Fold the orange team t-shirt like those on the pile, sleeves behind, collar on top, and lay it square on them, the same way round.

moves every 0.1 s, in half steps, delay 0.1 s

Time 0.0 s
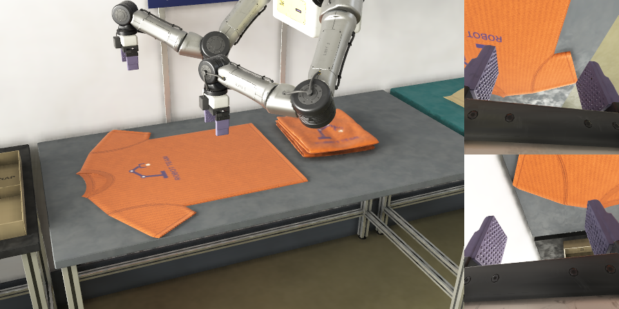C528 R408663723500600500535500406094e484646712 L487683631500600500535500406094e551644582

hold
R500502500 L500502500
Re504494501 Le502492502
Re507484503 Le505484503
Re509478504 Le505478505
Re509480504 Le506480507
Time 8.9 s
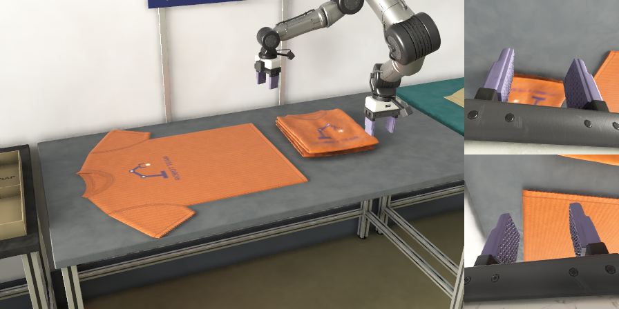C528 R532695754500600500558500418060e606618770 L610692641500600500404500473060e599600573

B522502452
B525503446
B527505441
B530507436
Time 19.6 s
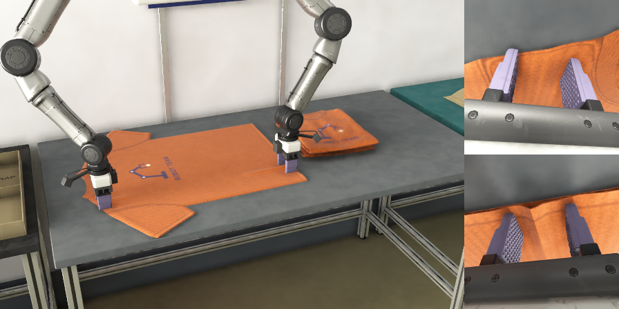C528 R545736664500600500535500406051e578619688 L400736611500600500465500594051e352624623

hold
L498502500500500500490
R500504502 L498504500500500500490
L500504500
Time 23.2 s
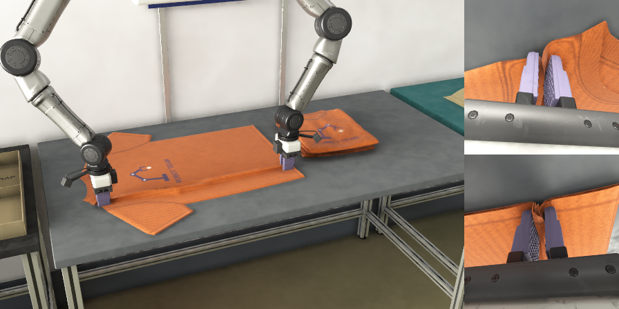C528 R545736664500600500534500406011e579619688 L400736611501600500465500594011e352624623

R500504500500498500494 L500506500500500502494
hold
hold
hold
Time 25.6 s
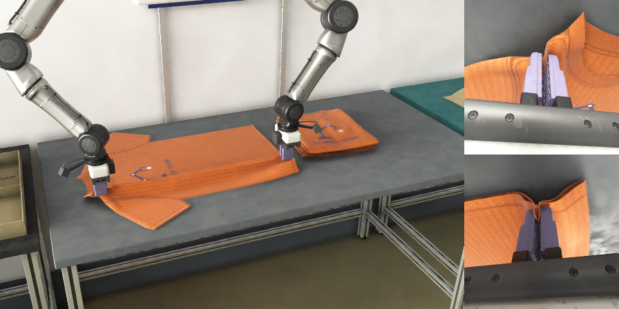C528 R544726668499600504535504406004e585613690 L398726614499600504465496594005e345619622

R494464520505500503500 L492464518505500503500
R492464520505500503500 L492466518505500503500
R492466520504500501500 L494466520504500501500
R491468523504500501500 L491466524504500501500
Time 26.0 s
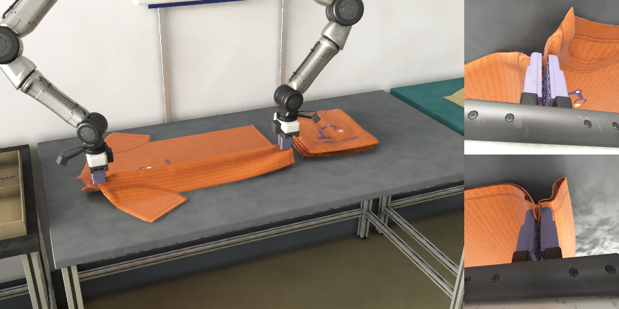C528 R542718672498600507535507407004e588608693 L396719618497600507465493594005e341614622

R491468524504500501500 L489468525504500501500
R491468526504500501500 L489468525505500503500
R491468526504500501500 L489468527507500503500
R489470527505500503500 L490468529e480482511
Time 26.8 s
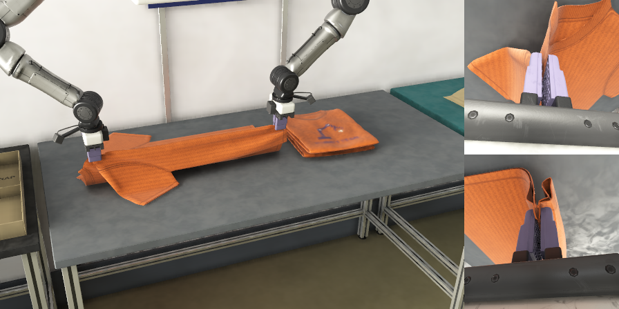C528 R538706683496599512535513407004e593601699 L392706629495599513466487593005e333606624

R497494507 L497494507
hold
hold
hold
hold
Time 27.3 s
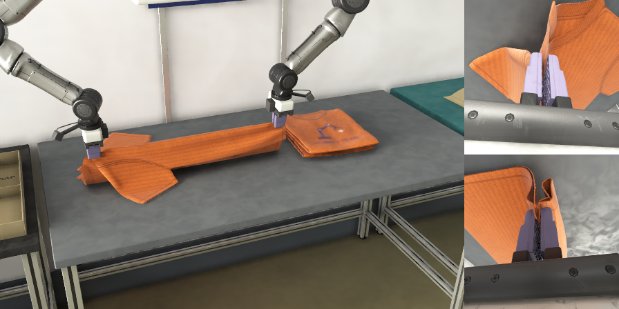C528 R538705684496599513535513407004e593601699 L392705630495599513466486593005e332606624

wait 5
R499494506502500502500 L499494504
R497488513 L496486511502500502500
R494480520504500501500 L492478520504500501500
R491472524506500501500 L489472525504500501500
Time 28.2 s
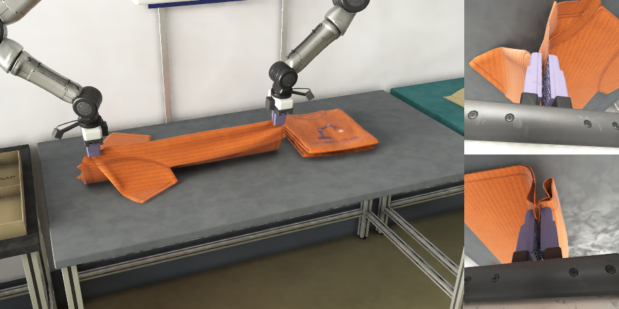C528 R537702686495599515534515407004e594599700 L391703632495599515466485593005e331604624

R490466529507500503500 L486466530505500503500
R489464533507500503500 L486464532507500503500
R489462535507500503500 L486464532507500503500
R489462535507502503500 L486462532507500503500
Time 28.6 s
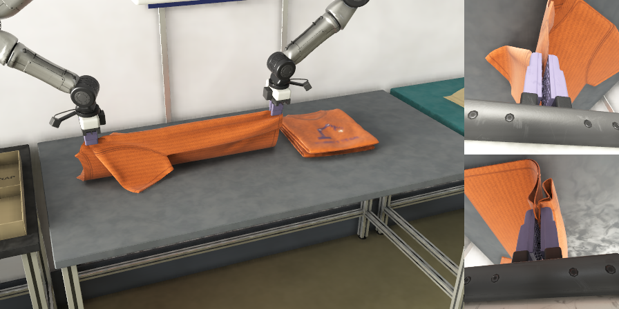C528 R535695693493598519534520408004e596595704 L388695639493598518466480592005e327599625

R489464533507502503500 L487462534507500503500
R489464533507500503500 L487462534507500503500
R489464533507500503500 L487462534507500503500
R489462535507500503500 L487462534507500503500
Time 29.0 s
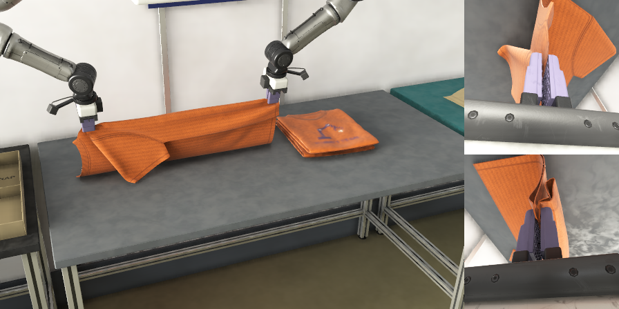C528 R532687700491597523533525409004e598591708 L386687646491597523466476591005e324594626

R489462533507500503500 L487462534507500503500
R489464533 L486462532507500503500
R488466531504500501500 L488466529
R490470529507500503500 L489470527504500501500
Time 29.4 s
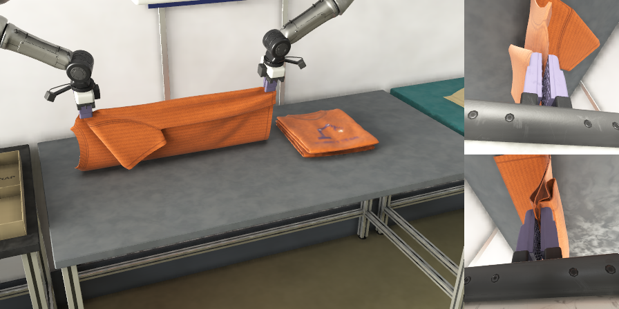C528 R530679707490596527533528410004e599587712 L383679653490596527467472590005e321589627

R492476522 L492476522504500501500
R497484513504500501500 L495484513504500501500
R497492507 L495492507502500502500
hold
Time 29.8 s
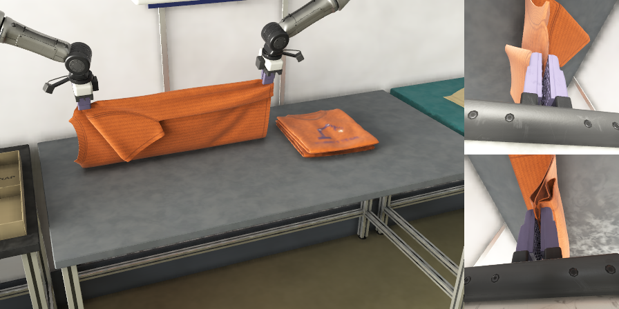C528 R529675710489595529533531411004e599585714 L382675656490595529467469589005e320586627

L500500500
hold
hold
hold
hold
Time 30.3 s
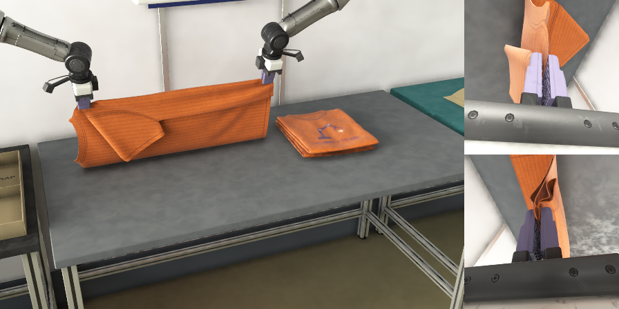C528 R529675710489595529533531411004e599585714 L382675656489595529467469589005e320586627

hold
hold
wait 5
R500504500 L500504500
R500510500 L500510500
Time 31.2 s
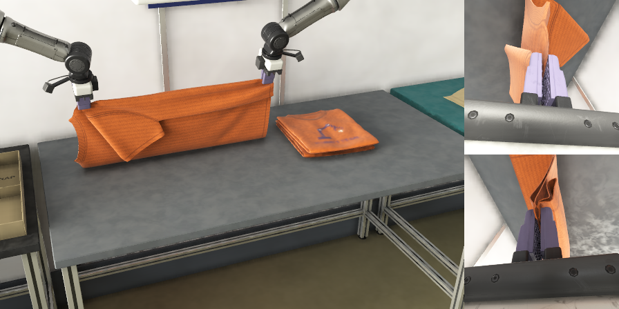C528 R529675710489595529533531411004e599585713 L382675656489595529467469589005e320587627

R502516500 L500516498502500502500
R502520498502500502500 L501520496
R503524493 L503526493502500502500
R504528491504500501500e494518491 L504528491502500502500
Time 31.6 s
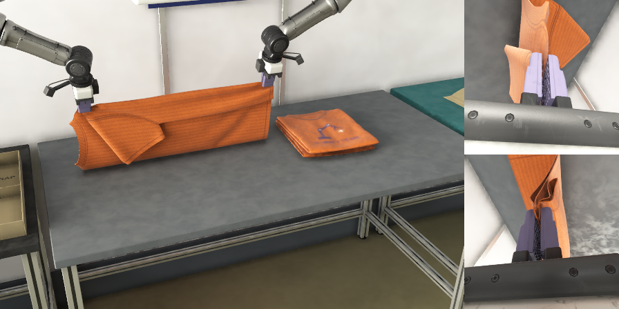C528 R529679710488595530533532411004e598588712 L382679656489595530467468589005e321590627

R506528489 L505528487504500501500e509520502
R505526485504500501500 L504526483504500501500
R509524476504500501500 L508524478504500501500
R512522469504500501500 L511522467504500501500
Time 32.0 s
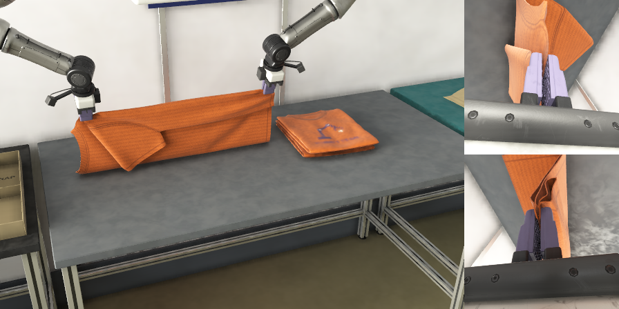C528 R530685707488594533532535412004e597591708 L383685653488594533468465588005e324594626

R515520464504500501500 L512520463505500503500
R515520464504500501500 L515520464
R513522466504500501500 L513522466504500501500
R512524469504500501500 L512524469504500501500
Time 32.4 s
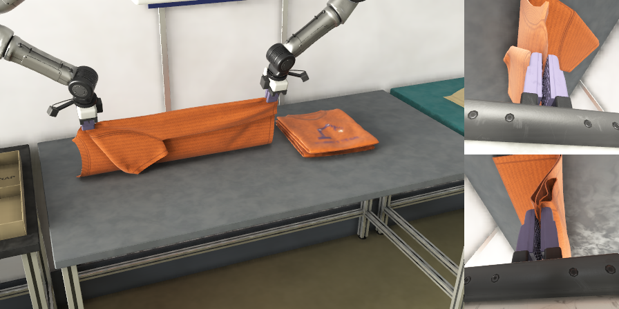C528 R533690699487592536532538413004e597594703 L386690645487593535468462587005e327598623

R510528471504500501500 L510526471505500503500
R511530473504500501500 L511530473
R511530473504500501500 L509532474504500501500
R511530473504502501500 L509530474504500501500
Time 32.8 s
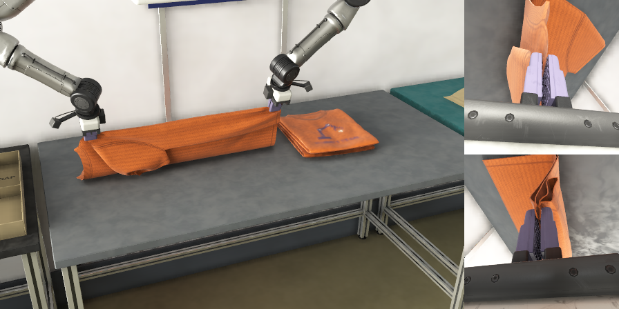C528 R535696693486591539532541415004e595597697 L388696639486591538468459586005e332603621

R511532473 L509530474505500503500
R511532475504500501500 L509532474
R511532475 L509532476502500502500
R509532476504500501500 L509532476504500501500
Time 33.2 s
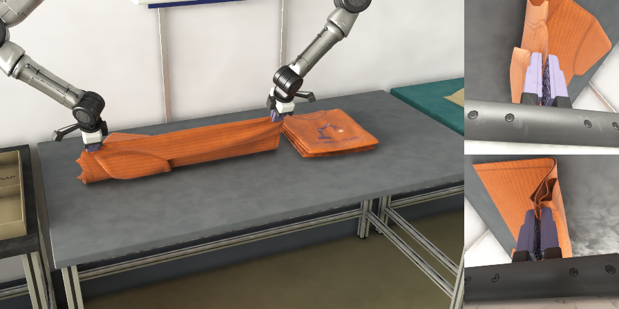C528 R537703687485590541531544416004e593601692 L390703633485590541469456584005e337608619

R509532476504500501500 L509532476505500503500e526528496
R509532476504500501500 L509534474505500503500
R509532476504500501500 L509534477
R509532476504500501500 L509532476502500502500
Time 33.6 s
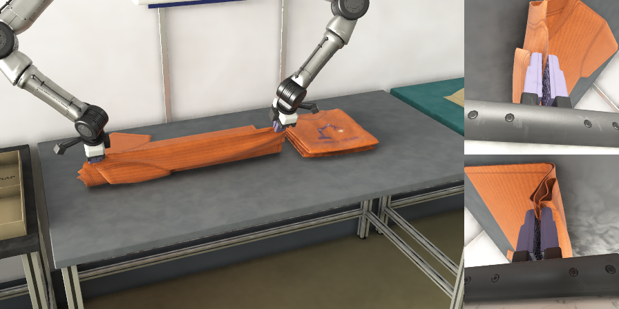C528 R539710682484588544531547417004e589605687 L392710628484588544470453583005e343613618

R511530473504500501500 L509530474504498501500
R513528473504500501500 L510526471504498501500
R512524471502500502500 L512522471504500501500
R510520471502500502500 L510520471
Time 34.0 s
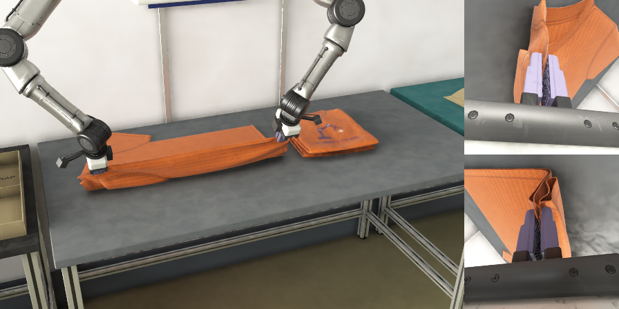C528 R541716676483587547530550419004e586609682 L394716622483587547470450581005e349617615

R511516473504500501500 L509518474503500503500
R511514475 L509514474503500503500
R509510477502500502500 L509510476502500502500
R506508482 L508508482
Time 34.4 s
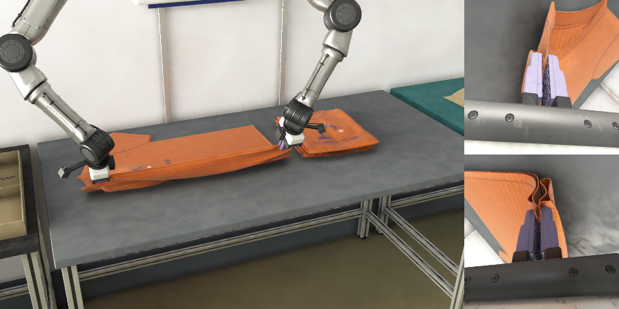C528 R543720670482586548530552420004e583611678 L396720616482585549471448580005e354620613

R505506487502500500500 L505506485502500502500
R506504490 L504504489
R505502493 L503502493
hold
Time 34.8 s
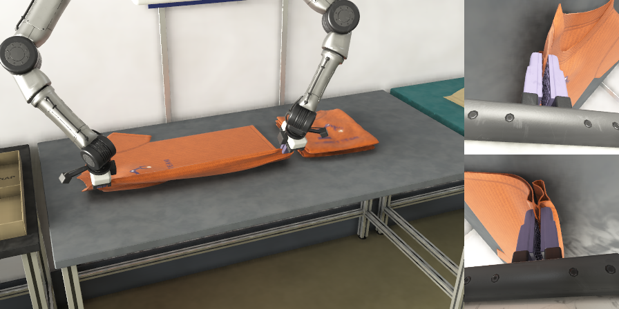C528 R544721668482585549530552420004e582612677 L398721613481585550471447580005e357621612

hold
hold
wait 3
R502502498502500502500 L499502496502500500500
R503504493504500501500 L502504491504500501500
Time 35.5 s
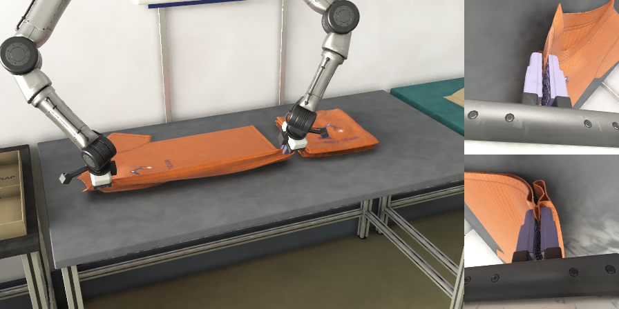C528 R544721667482585549530553420004e582612676 L398721613481585550471447580005e357621612

R505508487506502501500 L505508485505500503500
R508512482507502503500 L506512482505500503500
R508514480507500503500 L506514480507500503500
R506514480509500502500 L508514478509500502500
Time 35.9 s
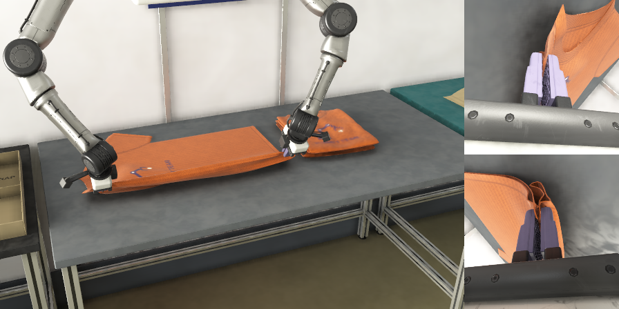C528 R545723664481583553528556422004e578615673 L399723610480582553472443577005e362623611

R508514478509500502500 L509514476509500502500
R509514477509500504500 L508514478507498505500
R508516480509500504500 L506514480507498505500
R508516480509500502500 L508514480507500503500
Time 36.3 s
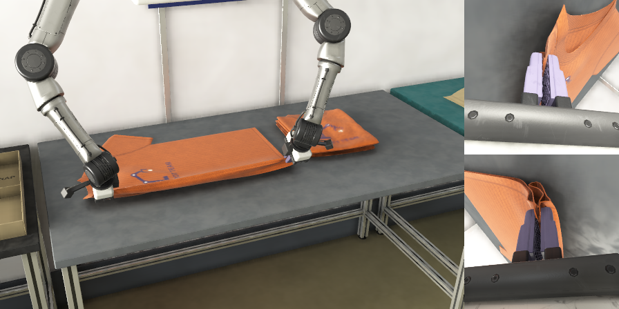C528 R547726660478578558527562426004e572619669 L400726606478579558473438574005e371626609

R508516478509502502500 L508514478509500502500
R509514477507502503500 L508514478509500504500
R510514479507500503500 L508514480507500505500
R508514482508500500500 L508512482507500503500
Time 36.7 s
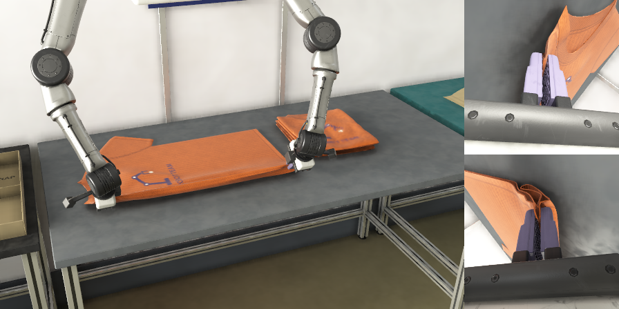C528 R549730655477574563525567430004e564624664 L402730601477574563474433570005e383629608

R503510487506500501500 L505510485
R502506491 L502506489502498502500
R503504495502500502500 L501504496502498502500
hold
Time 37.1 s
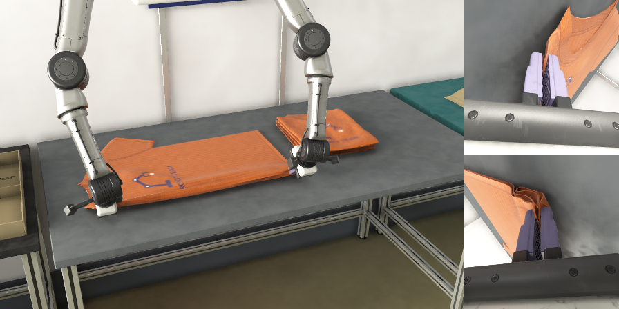C528 R550732653476572565525569432004e557627661 L403731598476572565475431567005e391631608

hold
hold
hold
hold
R500500500500500500524 L500500500500500500523
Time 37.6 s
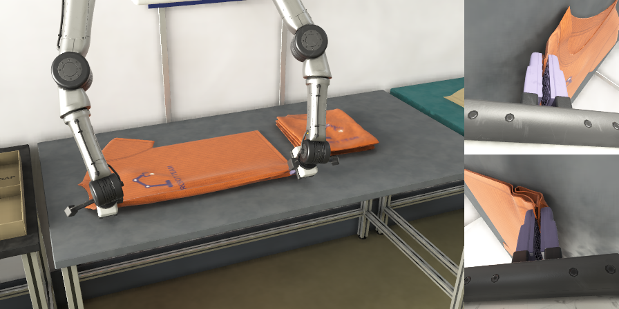C528 R550732652476571566525570433004e557627661 L403732598476572565475431567005e391631608

hold
hold
hold
hold
hold
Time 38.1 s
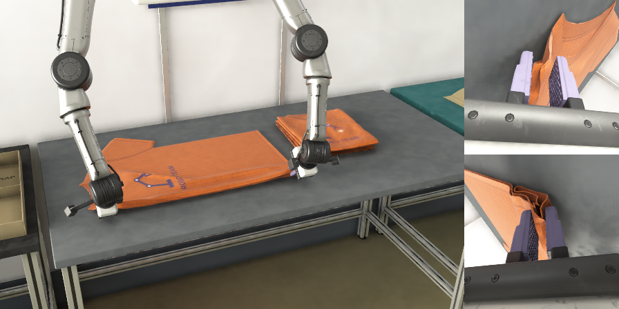C528 R550732652476571566525570433022e557627661 L403732598476572565475431567028e391631608

hold
hold
R500498500
R503496495 L503496495
R506492489 L504492489
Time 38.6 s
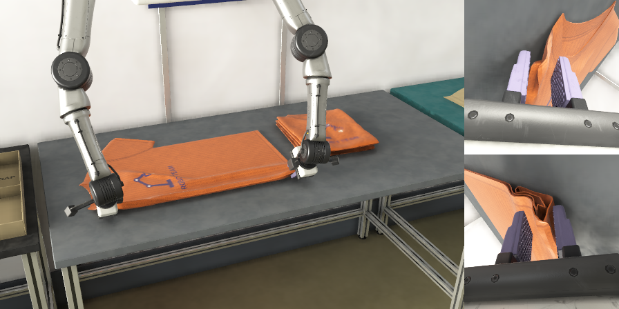C528 R550731652476571566525570433028e557627661 L403732598476572565475430567028e391631608

R506486480 L506486480
R508482478 L508482478
R508480480 L508478482
R507478484500500498500 L505476487
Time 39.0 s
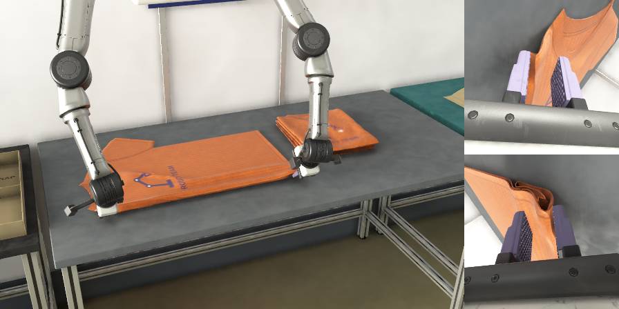C528 R551728648476572566525570433028e559625659 L405728594476572565475431567028e390629605

R504476489493500495500 L503478487493500497500
R504476491485500495500 L504478489485500495500
R505476495482500494500 L503476495482502494500
R503474495482500494500 L502474498484502493500e437482501
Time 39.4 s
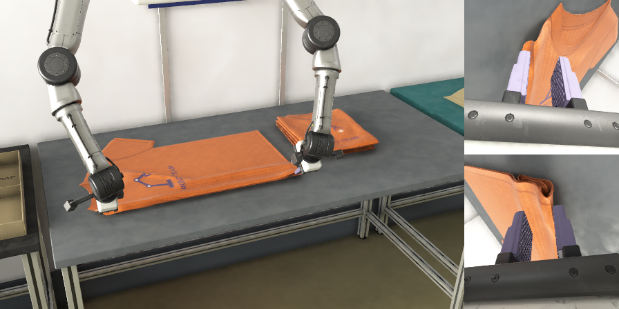C528 R552723646478577560527564428028e570618662 L406723592477577560473436572028e379625603

R501478496485500495500 L501478496487500495500
R502484498491500498500 L503484497491500496500
R500492500496500499500 L502490500
R500496500
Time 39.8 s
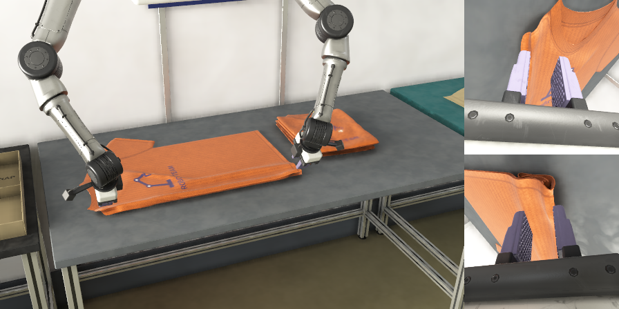C528 R553719645481583553529556422028e576613664 L406719591480583553471444578028e371622603

hold
hold
R495500507498500498532 L498500509496500499532
R492496518495500497500 L494496520494500499500
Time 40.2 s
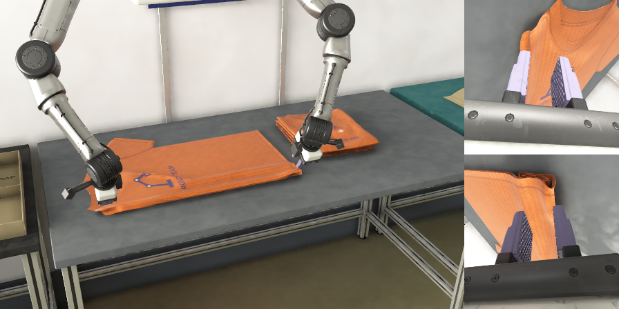C528 R553719645481583552529555422028e577613665 L406719591481583552471444578028e370622604

R486494532491500498500 L487494534491500498500
R484492538489500496500 L486494540489500496500
R476492552487500495500 L482492551487500495500
R472490559482500494500e531484551 L481490561484500493500
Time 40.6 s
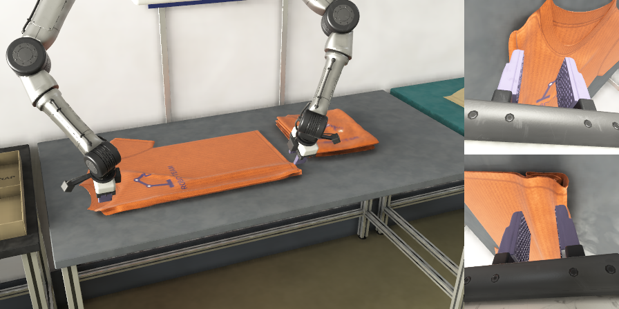C528 R549717652484587546530549418041e582609671 L403717598482587546470451582049e360619607

R471492564482500494500 L478492568482500492500
R471494564482500494500 L476496569482500492500
R473498563480500494500 L477498564482502492500e447488540
R473500565480498494500 L475500565482502494500
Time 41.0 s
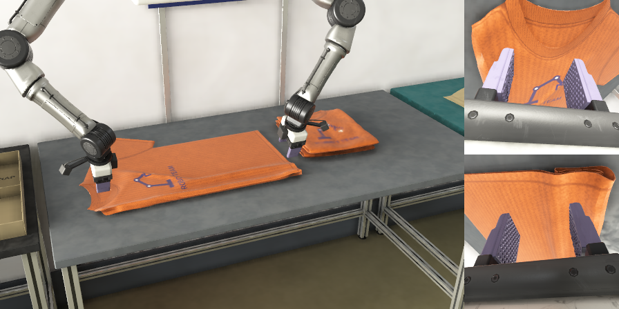C528 R543716666489593534532536412060e587607682 L399716613487593533468464588060e347615615

R474502569482498494500 L474504569482500494500
R474504567482500494500 L474506567480500492500
R474508569482500494500 L474508569480500492500
R474510571482500494500 L474510571482500494500
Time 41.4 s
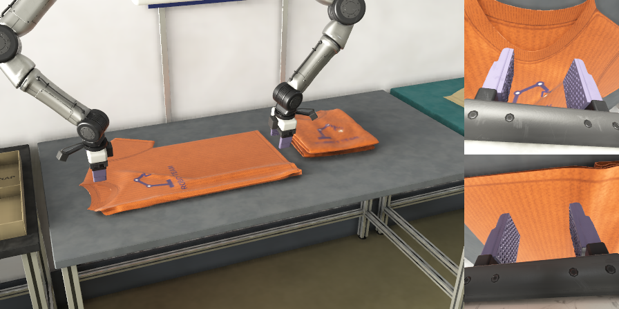C528 R538716680493598520534522408060e588608693 L393717627493598519467479592060e339613623

R474512569480500494500 L476512569482500494500
R475514565480500494500 L475514565482500494500
R476516560482500494500 L474516561482500494500e480504558
R479518556482500494500 L477518556482500494500
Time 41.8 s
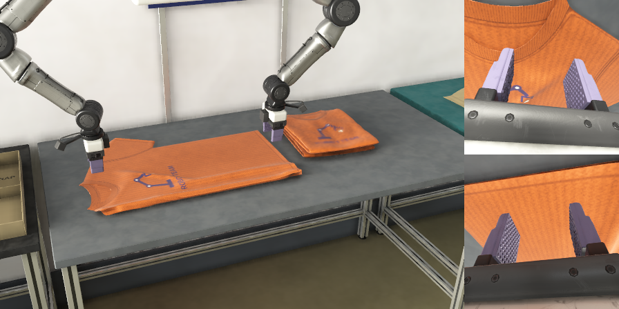C528 R532719695497600507535507407060e585612706 L388719642497600506466493594060e334613634

R480528551 L481528553489500496500
R483538547e472528531 L483538547
R487542534498502498500e470528521 L487542536
R488540531 L488542529
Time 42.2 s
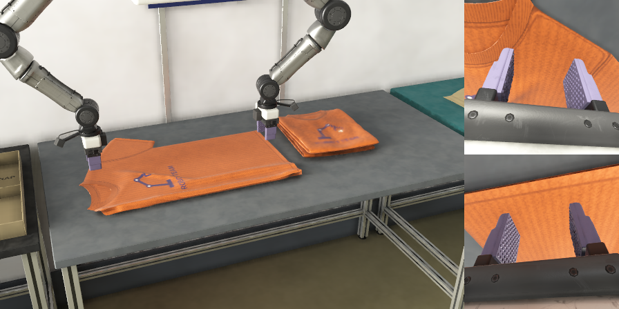C528 R529726706500600500535500406060e579618712 L384726653499600500466500594060e335617642

R492534520500500500500 L492536522
R497526513 L496526511
R499514504 L497512505
hold
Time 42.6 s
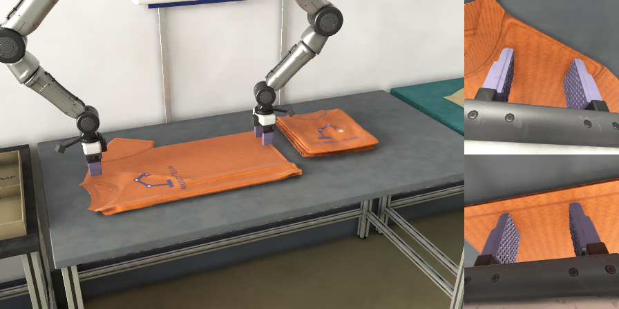C528 R527733710500600500535500406060e576621713 L383733657499600500466500594060e337620645

hold
L502500500
hold
hold
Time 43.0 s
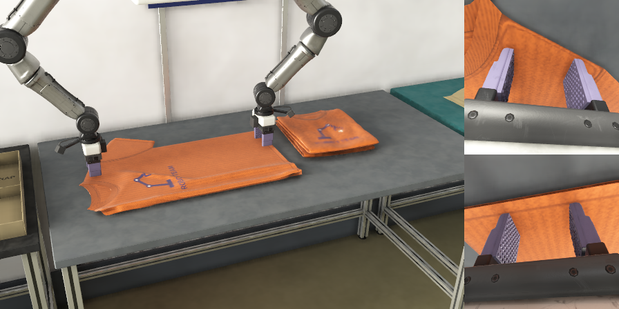C528 R527733710500600500535500406060e576621713 L383733657499600500466500594060e337620645

R500502500 L500502500
R500506500 L500508500
R500510500 L500510500
R500510500 L500510500
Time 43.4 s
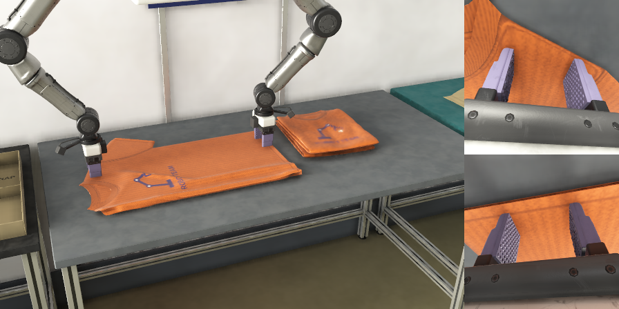C528 R527734710500600500535500406060e575622713 L383734657499600500466500594060e338621645

R500508500 L500508500
R500506500 L500506500
R500502500 L498504500
L500504500
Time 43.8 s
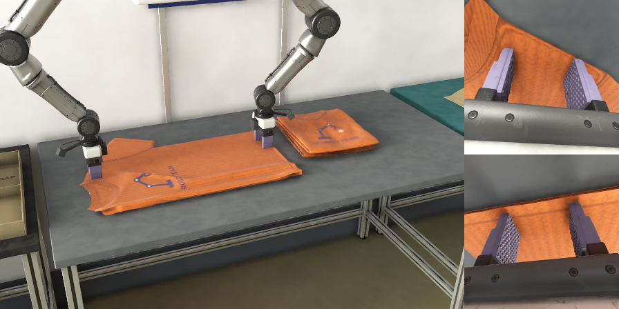C528 R527735710500600500535500406060e574622713 L383736657499600500466500594060e339622645

R500502500 L500506500
R500504500
R500504500
R500504500 L500504500
